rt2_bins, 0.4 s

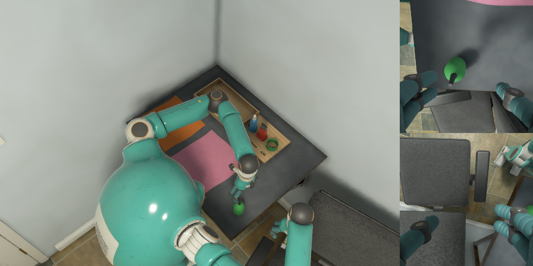R 349 -344 227, -1 0 -100, -49 87 0, 69, tips 0 -44 145, 12 43 146, -12 43 146. L 341 -83 143, 0 1 -100, 98 18 0, 74, tips 0 46 145, 12 -45 147, -12 -45 147. Base. Camera -111 -566 1550, 26 49 -83, 87 -50 -2

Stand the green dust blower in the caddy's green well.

0 128 128 128 128 128 128 113 128 128 128 128 128 128 128 128 128 117 118 128 128 128 128 105 128 128 128 128 128 128 128 128 128 128 128 128
